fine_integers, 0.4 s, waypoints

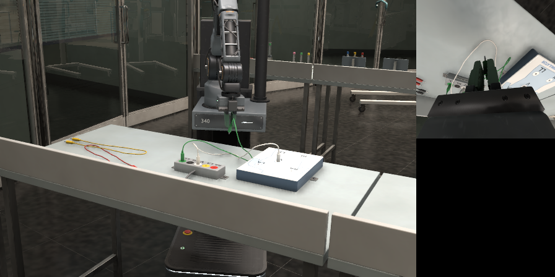R 352 63 124, 1 -1 -100, -26 97 -1, 11. Base. Camera 2110 188 598, -95 -11 -29, -12 99 1
35246,6331,12406,-4044,31048,-215,1081,0,0,0

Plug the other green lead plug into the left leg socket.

40554,21961,12467,-28,27150,-89,42,4,0,4
